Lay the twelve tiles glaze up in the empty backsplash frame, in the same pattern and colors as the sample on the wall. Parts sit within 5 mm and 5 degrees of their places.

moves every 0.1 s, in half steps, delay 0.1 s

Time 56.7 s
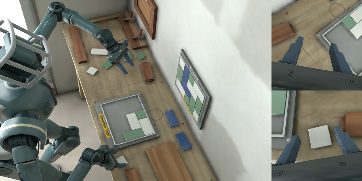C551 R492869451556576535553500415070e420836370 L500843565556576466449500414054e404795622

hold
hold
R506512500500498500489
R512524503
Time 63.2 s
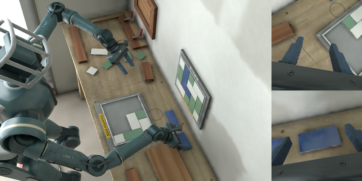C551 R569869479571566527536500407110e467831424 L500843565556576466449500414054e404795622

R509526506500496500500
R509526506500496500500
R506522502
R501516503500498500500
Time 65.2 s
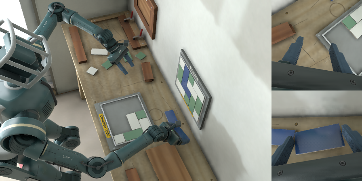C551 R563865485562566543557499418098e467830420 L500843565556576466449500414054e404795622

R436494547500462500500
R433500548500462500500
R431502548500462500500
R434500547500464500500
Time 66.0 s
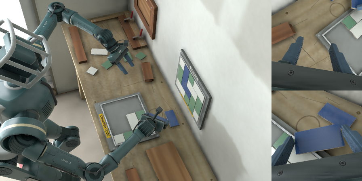C551 R535864506529566569592500462098e464834417 L500843565556576466449500414054e404795622

R431500548500464500500
R432500546500464500500
R432500546500462500500
R434502547499462502500
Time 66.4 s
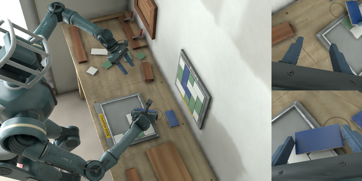C551 R520864516509566575599499489098e464835420 L500843565556576466449500414054e404795622

R434504545499462502500
R443508539500464500500
R452514532500464500500
R465518523500470500500
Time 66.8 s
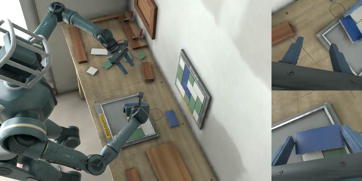C551 R506865525488566574599500517098e465835428 L500843565556576466449500414054e404795622

R477518514500478500500
R489512506500486500500
hold
hold
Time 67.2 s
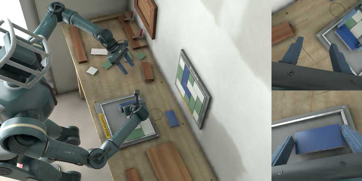C551 R501869529475566571594500534098e465835434 L500843565556576466449500414054e404795622

R500498500
R503500499
R513506494502502501500
R523510492
R520514493
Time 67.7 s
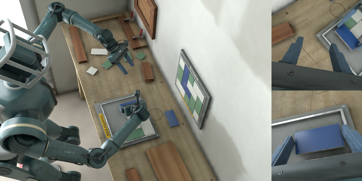C551 R502869529475566571594500534098e465835434 L500843565556576466449500414054e404795622

R513514494
R509512495
R506508496
hold
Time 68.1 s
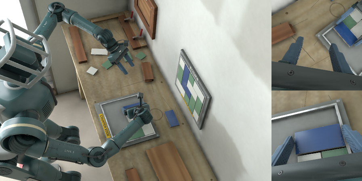C551 R505872527475566571594500534098e465835436 L500843565556576466449500414054e404795622

hold
R500500500500500500510
R502500501500500500506
hold
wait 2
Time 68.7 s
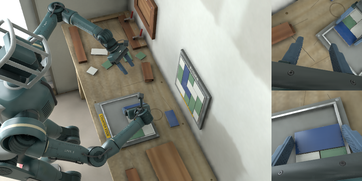C551 R506872527475566571594500534099e465835436 L500843565556576466449500414054e404795622

hold
R498498499 L500500500500500500540
R500486496500504500500 L500504504500496500540
R501472487500508500500 L499508513500490500540
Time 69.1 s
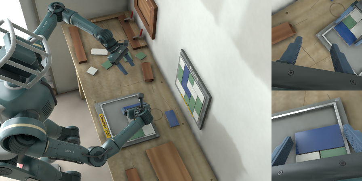C551 R506872527475566571594500533104e465835436 L500843565556576467449500414063e404795622

R504460469500514500500 L496516531500480500540
R507452451500522500500 L495524550501470498534
R511454431500526500500 L494530569499466497500
R512456416499526502500 L493530581499466497500
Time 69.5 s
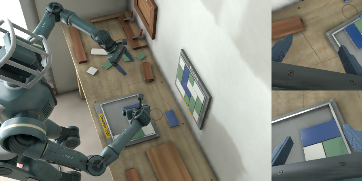C551 R507863519485566574598499521104e465834425 L499847573562575477465500406099e401796622

R514458406499528502500 L492530594501464498500
R513460404500526500500 L491528596502466496500
R512464401500526500500 L490528599502466496500
R514464402502526501500 L490530599501464498500
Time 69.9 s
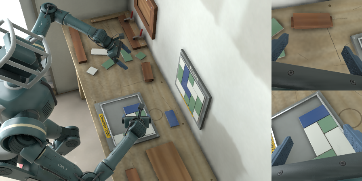C551 R510854498500566575600499500104e461832405 L497854593567574494490501401110e393799624

R514466402502526501500 L489530597499464497500
R513466404500526500500 L490534595499466497500
R511468414500526500500 L491540587501466498500
R511474429499524502500 L493546571501466498500
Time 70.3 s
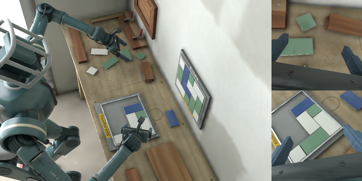C551 R512846477516565574598499480104e452828388 L495861614568573511516500401110e387800624

R510482450499522502500 L494548552501470498500e514502502
R506488470500518500500 L496542531501478498500e518500499
R502496486 L498522514501488498500
L498510504
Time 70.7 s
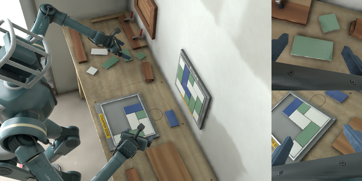C551 R514842468526566571594500466104e447824379 L494870624565572525535501406110e390801624

R500500500500500500500
R500500500
L500500500
L506512502
L509524504
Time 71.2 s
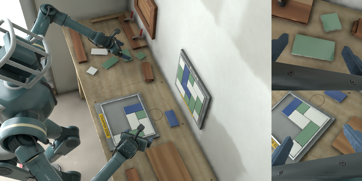C551 R514842467526566571594500465104e446824379 L494870624565571525535501406110e390801624

L509528504
L506524502
L502514501
L500508500500498500500
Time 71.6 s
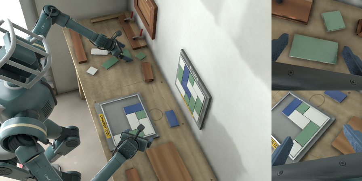C551 R514843467526566571594500465104e446824379 L495876625565572525535501406110e394802624

hold
hold
L500500500
L500500500500500500479
